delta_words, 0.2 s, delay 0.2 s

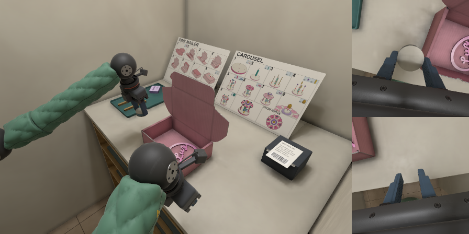R 17 468 293, 32 91 28, 66 0 -75, 30. L -160 450 681, 13 98 14, 72 0 -69, 49. Base. Camera 589, -2 58 81, 100 3 0

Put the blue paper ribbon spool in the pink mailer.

R right 1 L right 64 down 29 near 71 tipaway 0 close 3 B500500500
